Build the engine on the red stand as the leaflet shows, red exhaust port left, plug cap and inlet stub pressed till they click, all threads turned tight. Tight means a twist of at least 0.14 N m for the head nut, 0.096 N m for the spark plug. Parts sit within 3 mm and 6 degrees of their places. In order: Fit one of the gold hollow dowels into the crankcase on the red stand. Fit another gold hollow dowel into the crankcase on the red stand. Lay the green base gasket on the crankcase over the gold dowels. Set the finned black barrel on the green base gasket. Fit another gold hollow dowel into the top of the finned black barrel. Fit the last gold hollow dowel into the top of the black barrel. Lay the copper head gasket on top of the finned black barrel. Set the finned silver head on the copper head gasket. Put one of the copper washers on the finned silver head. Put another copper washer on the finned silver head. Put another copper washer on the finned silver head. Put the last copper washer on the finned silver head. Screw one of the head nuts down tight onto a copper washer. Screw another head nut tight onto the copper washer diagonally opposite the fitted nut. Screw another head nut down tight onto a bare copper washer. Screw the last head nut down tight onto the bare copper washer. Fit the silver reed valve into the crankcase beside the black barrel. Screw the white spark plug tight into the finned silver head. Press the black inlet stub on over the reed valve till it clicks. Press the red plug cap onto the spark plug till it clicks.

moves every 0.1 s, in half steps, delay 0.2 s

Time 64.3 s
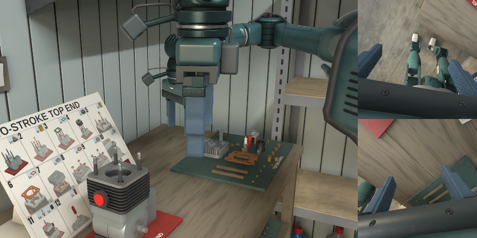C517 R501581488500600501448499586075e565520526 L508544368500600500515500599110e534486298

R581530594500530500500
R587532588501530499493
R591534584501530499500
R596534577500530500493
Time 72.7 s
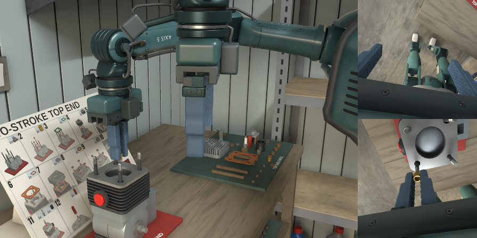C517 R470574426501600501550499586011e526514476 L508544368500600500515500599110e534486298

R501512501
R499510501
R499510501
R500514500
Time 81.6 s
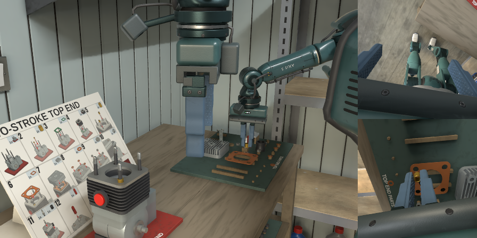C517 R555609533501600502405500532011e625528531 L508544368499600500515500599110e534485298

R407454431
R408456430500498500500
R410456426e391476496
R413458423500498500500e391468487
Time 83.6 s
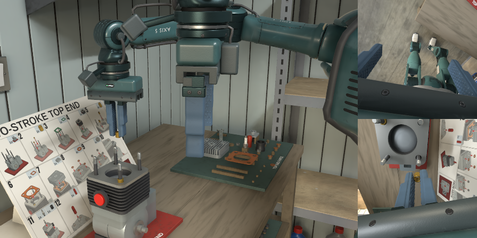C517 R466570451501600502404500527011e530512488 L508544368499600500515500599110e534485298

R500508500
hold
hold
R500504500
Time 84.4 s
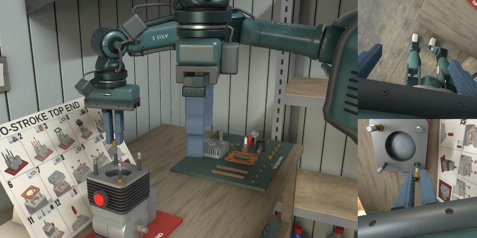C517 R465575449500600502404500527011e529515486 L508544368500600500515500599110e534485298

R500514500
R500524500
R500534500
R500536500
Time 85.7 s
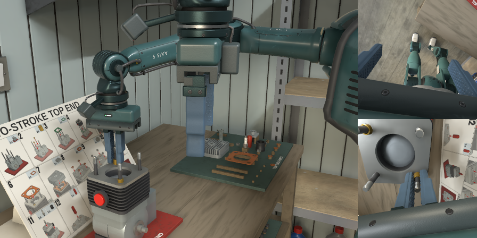C517 R464586449500600502404499527011e528520486 L508544368499600500515500599110e534485298

hold
hold
hold
hold
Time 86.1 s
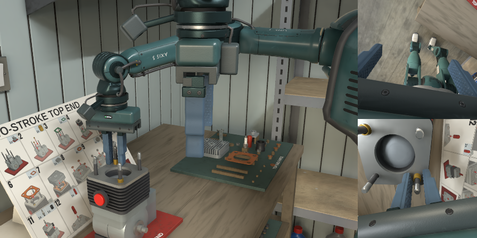C517 R464587449500600502404499527019e528521486 L508544368500600500515500599110e534485298

hold
R500482500
R500460500
R503444506
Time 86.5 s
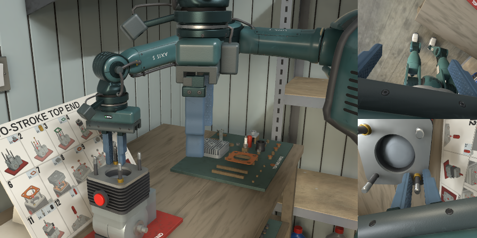C517 R464587449500600502404499527019e528521486 L508544368500600500515500599110e534485298

R510446513500500500506
R530472535
R552502558500502500509
R570522577500506500500
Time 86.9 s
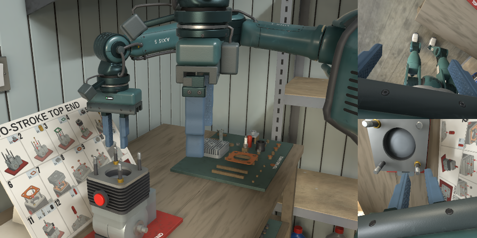C517 R466576451499600502404499527025e530516488 L508544368500600500515500599110e534485298

R579530585499506499508e567498594
R581532588500506497500
R583532590501506499508
R581532591500506500500
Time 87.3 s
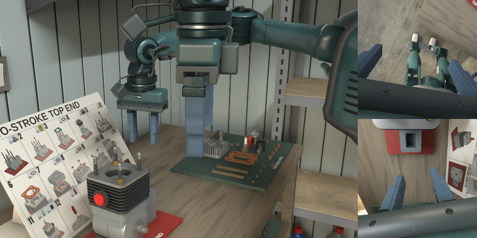C517 R479580465499600502404499529042e541515506 L508544369500600500515500599110e534485298

R581532591499506499509
R584532591
R583532590501504499508
R581532591500506500500
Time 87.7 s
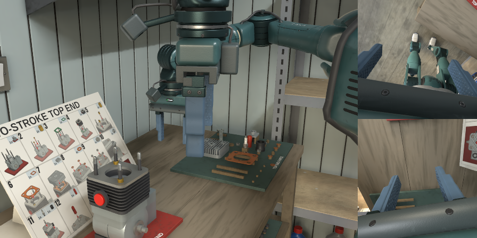C517 R499588487500600501406500534059e559518522 L508544369500600500515500599110e534486298

R581532591500506500508
R581532591501506499500
R581532591501506499508
R581532591500506500500
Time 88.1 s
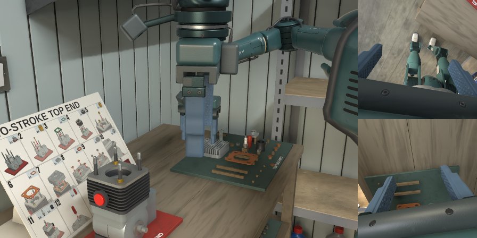C517 R516595506500600501407499537074e581522532 L508544368500600500515500599110e534486298

R581532591500506500509
R581532591501506499500
R580532592501506499508
R577532590
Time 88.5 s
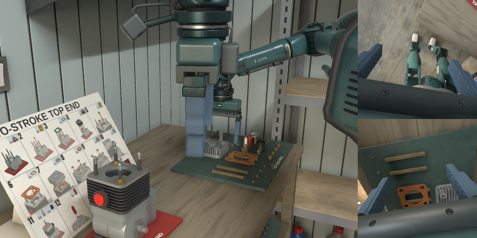C517 R534602525500600501409500541092e603526535 L508544368500600500515500599110e534486298

R573532582500504500500e561512486
R558538564500504500503e538512488
R540544545500504500500
R519542523
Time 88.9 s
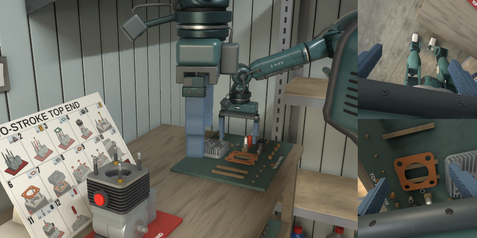C517 R550609543501600501410500544102e619528533 L508544368500600500515500599110e534486298

R508536509
R500520500
R500506500
hold
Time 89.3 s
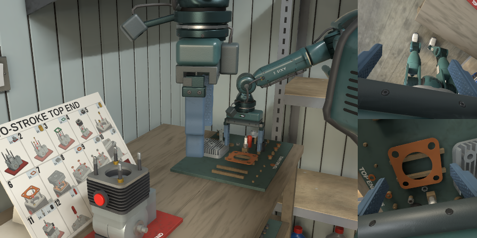C517 R554617548501600501411500545102e620528532 L508544368500600500515500599110e534485298

hold
hold
hold
R500516500
R499530499
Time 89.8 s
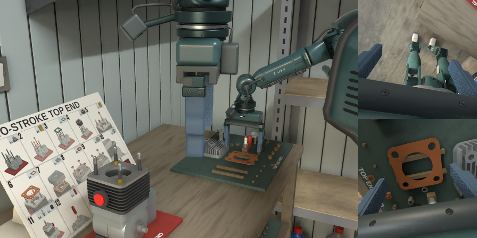C517 R554617548501600501411500545102e619528532 L508544368500600500515500599110e534485298

R499534499
R501530499
R501526499
R501520499
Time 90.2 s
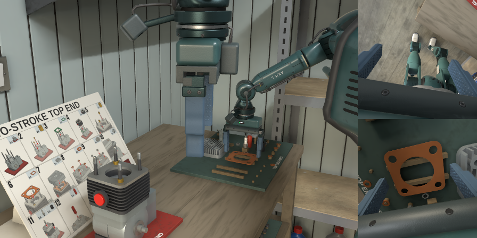C517 R554622548501600501411500545102e616528533 L508544368500600500515500599110e534485298

R500510500
hold
hold
R500500500500500500497
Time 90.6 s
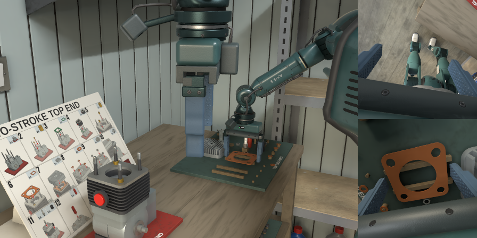C517 R554626548501600501411500545102e614528534 L508544368500600500515500599110e534485298

hold
R500500500500500500497
R500500500500500500497
R500500500500500500497
R500500500500500500497
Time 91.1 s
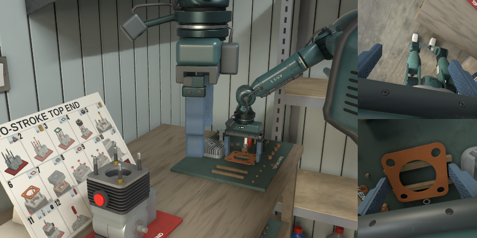C517 R554626548501600501411500545096e614528534 L508544368500600500515500599110e534485298

R500500500500500500497
R500500500500500500497
R500500500500500500497
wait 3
R500482500
R497464497
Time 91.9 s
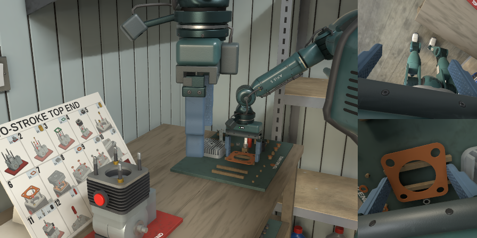C517 R554626548501600501411500545092e614528534 L508544368500600500515500599110e534485298

R485456481
R470458462
R453456442500502500500
R442450428
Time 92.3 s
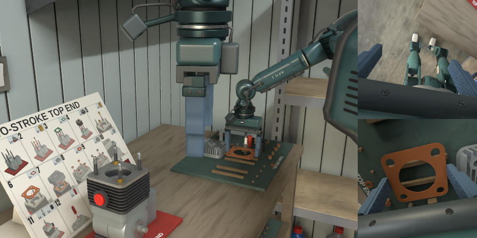C517 R553620546501600501411500545092e617528533 L508544368500600500515500599110e534485298

R436444418
R433440412
R430440409
R430440409497502500500
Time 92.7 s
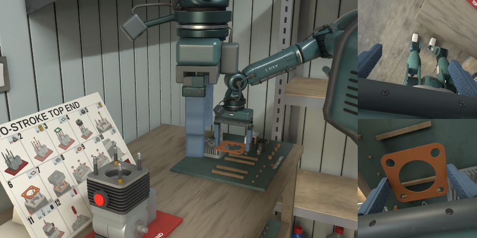C517 R541610532500600502411500546092e611527534 L508544368500600500515500599110e534485298

R430438409
R430438409500502500500
R430440409e403472485
R430440409
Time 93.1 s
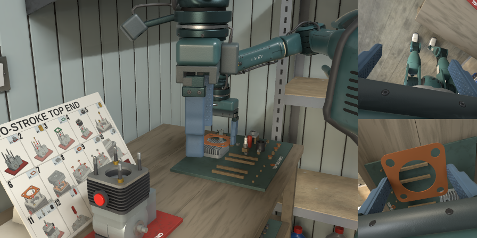C517 R526597513500600501412500547092e596525535 L508544368500600500515500599110e534485298

R430440412
R430442409
R429446408499502501500
R426452405e405466444
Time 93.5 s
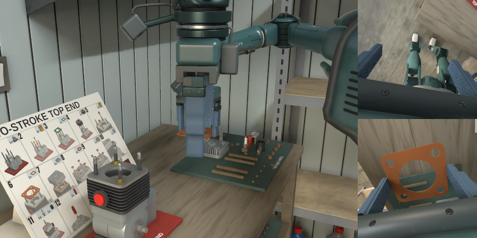C517 R511584493500600502412499548092e575519530 L508544368500600500515500599110e534485298

R425462403500502500500
R422470401
R420482399
R420490399499502501500
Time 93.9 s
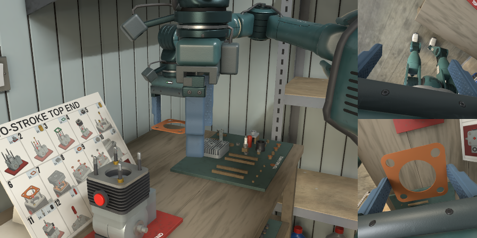C517 R497574476500600501413499549092e554513518 L508544368499600500515500599110e534486298

R423496402
R426502408
R435508421
R448514436
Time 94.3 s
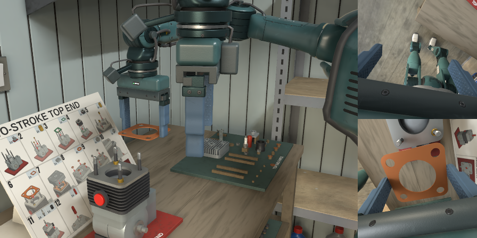C517 R479570452500600501414500550092e536512499 L508544368499600500515500599110e534486298

R468522464
R486528486
R497520500
hold
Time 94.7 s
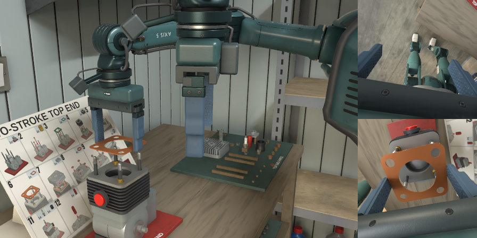C517 R468572438500600501413500550092e528515482 L508544368499600500515500599110e534486298

hold
R500500500
hold
R500506500500502500500
